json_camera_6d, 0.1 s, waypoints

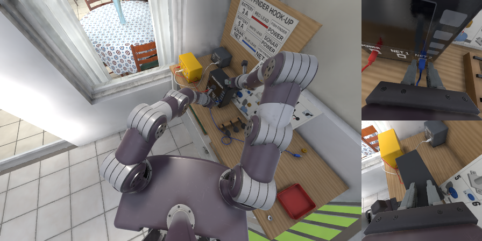R 294 -236 821, -12 -28 95, 98 -15 8, 28. L 238 -126 937, 66 1 75, 47 77 -43, 28. Base. Camera 805, 0 -49 -87
{"right": {"position": [0.294, -0.236, 0.821], "rotation": [-0.123, -0.949, -0.290, 0.985, -0.153, 0.084], "gripper": 0.028}, "left": {"position": [0.238, -0.126, 0.937], "rotation": [0.583, -0.637, -0.505, 0.470, 0.771, -0.429], "gripper": 0.028}, "base": [0.000, 0.000, 0.000]}

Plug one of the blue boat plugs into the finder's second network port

{"right": {"position": [0.296, -0.238, 0.812], "rotation": [-0.123, -0.952, -0.280, 0.985, -0.152, 0.085], "gripper": 0.028}, "left": {"position": [0.232, -0.128, 0.929], "rotation": [0.584, -0.631, -0.511, 0.462, 0.776, -0.430], "gripper": 0.028}, "base": [0.000, 0.000, 0.001]}
